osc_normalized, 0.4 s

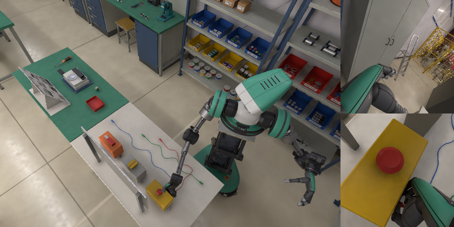R 603 -291 43, 37 46 -81, -32 -76 -57, 1, tips 16 35 106, 19 56 108, 6 46 63, -10 43 56, -22 42 51. L 475 291 492, 57 -72 -41, -76 -65 9, 96, tips 15 12 123, 21 -106 124, 4 -106 125, -13 -107 122, -28 -104 102. Base. Camera 1002 -229 1566, -56 -18 -81, -36 93 5

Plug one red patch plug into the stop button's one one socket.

[0.010, -0.001, -0.001, 0.000, 0.000, 0.000, 1.00, 0.000, 0.000, 0.000, 0.000, 0.000, 0.000, 0.000, 0.000, 0.000, 0.000, 0.000, 0.000, 0.000, 0.000, 0.000, 0.000, 0.000, 0.000, 0.000, 0.000, 0.000, -1.00, 0.000, 0.000, 0.000, 0.000, 0.000, 0.000, 0.000, 0.000, 0.000, 0.000, 0.000, 0.000, 0.000, 0.000, 0.000, 0.000, 0.000, 0.000]
